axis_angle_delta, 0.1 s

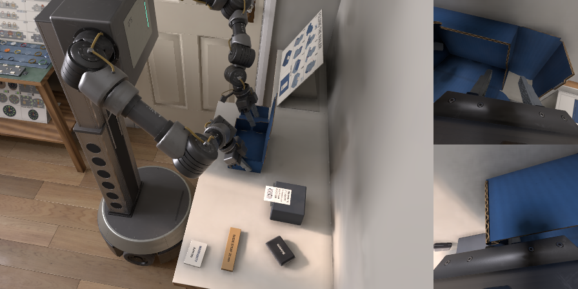R 527 -118 27, 61 -3 -79, 5 100 1, 10. L 525 97 74, 45 -21 -87, 14 98 -17, 58. Base. Camera 542 -981 1156, -10 64 -76, 99 16 0

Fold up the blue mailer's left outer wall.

right position: 0.2 0.0 -0.2; rotation: -0.05 -1.00 -0.04 1.1; gripper: 0.9
left position: 0.3 1.9 3.5; rotation: -0.34 0.92 -0.18 8.3; gripper: 8.0
base: 0.0 0.0 0.0
